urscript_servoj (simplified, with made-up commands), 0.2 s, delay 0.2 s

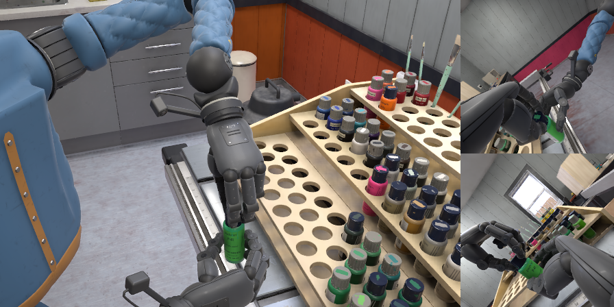R joints 70 23 -95 91 -110 -15 -96, 484 135 1019, -32 95 0, 95 32 5, 26, tips 17 25 124, 25 67 124, 6 67 125, -14 66 121. L joints 123 55 -116 126 74 -38 39, 479 142 1071, 13 -12 -99, -73 67 -17, 16, tips 17 -28 123, 25 -62 125, 6 -59 124, -13 -42 57. Torso joints 365. Camera 695 -333 1510, -36 76 -54, 91 42 0
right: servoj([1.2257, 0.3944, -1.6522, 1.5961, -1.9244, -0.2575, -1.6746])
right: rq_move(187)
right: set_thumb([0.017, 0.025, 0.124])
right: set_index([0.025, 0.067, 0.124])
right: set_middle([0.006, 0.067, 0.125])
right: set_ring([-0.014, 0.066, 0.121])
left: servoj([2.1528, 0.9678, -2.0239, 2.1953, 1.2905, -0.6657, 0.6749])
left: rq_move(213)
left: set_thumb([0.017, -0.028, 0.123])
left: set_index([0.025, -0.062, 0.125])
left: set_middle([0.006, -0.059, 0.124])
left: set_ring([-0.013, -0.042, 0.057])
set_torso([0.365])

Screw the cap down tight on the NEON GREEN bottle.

right: servoj([1.2306, 0.3945, -1.6569, 1.5957, -1.9241, -0.2595, -1.6636])
right: rq_move(227)
right: set_thumb([0.022, 0.063, 0.107])
right: set_index([0.023, 0.048, 0.118])
right: set_middle([0.006, 0.052, 0.119])
right: set_ring([-0.014, 0.061, 0.119])
left: servoj([2.0109, 0.9882, -1.8878, 2.0143, 1.9047, -0.6585, -0.2255])
left: rq_move(254)
left: set_thumb([0.022, -0.064, 0.107])
left: set_index([0.023, -0.041, 0.116])
left: set_middle([0.006, -0.041, 0.114])
left: set_ring([-0.013, -0.043, 0.056])
